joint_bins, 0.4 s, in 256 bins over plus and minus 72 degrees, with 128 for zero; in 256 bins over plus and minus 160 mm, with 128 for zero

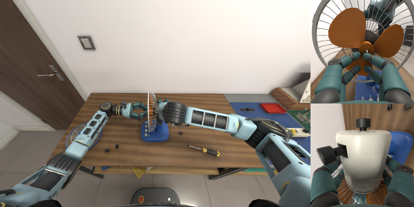R joints 61 33 -76 121 -151 85 78, 496 -35 234, 65 14 -75, -75 -1 -66, 81, tips 19 -46 131, 19 51 131, -19 51 131, -19 -46 131. L joints 26 23 -24 73 114 -76 -9, 510 53 209, 0 -100 -9, -98 2 -20, 4, tips 16 8 130, 19 -12 131, -19 -11 131, -19 12 130. Torso joints 781. Base. Head 0 47. Camera 135 1 680, 68 0 -73, 0 -100 0

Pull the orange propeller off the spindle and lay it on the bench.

128 128 128 128 128 128 128 151 127 127 128 128 128 128 128 128 128 128 128 128 130 133 120 128 136 129 179 32 130 132 129 128 128 128 128 128 128 128 128 128 128 128 128 128 128 128
